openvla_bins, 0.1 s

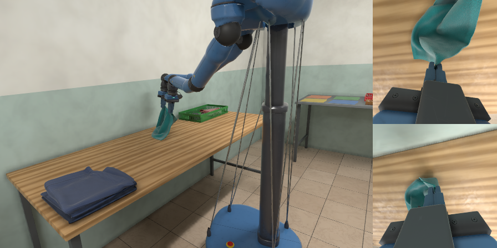R -187 -143 1807, -12 96 27, 64 -13 76, 4. L -114 -92 1613, -12 93 35, 86 -7 51, 5. Base. Camera 505, -5 -97 -26

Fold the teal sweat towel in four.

128 128 128 128 128 128 17 128 128 128 128 128 128 19 125 112 128
